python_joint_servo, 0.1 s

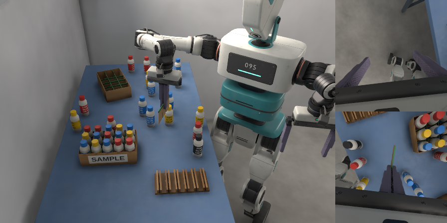R joints 101 59 -80 115 -78 104 43, 400 -259 200, 3 0 -100, 27 -96 1, 2. L joints 143 64 -125 119 115 -92 74, 360 300 213, 0 0 -100, 42 -91 0, 128. Torso joints 365. Base. Camera 1226 332 919, -66 -46 -60, -57 82 0
right.servo_j([1.766, 1.023, -1.404, 2.004, -1.360, 1.808, 0.743])
right.gripper.move(0.002)
left.servo_j([2.498, 1.124, -2.189, 2.083, 2.007, -1.607, 1.285])
left.gripper.move(0.128)
torso.move(0.365)
base.move(0.000, 0.000, 0.000)

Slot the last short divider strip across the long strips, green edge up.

right.servo_j([1.799, 1.193, -1.426, 2.061, -1.352, 1.827, 0.709])
right.gripper.move(0.000)
left.servo_j([2.498, 1.123, -2.189, 2.084, 2.006, -1.607, 1.286])
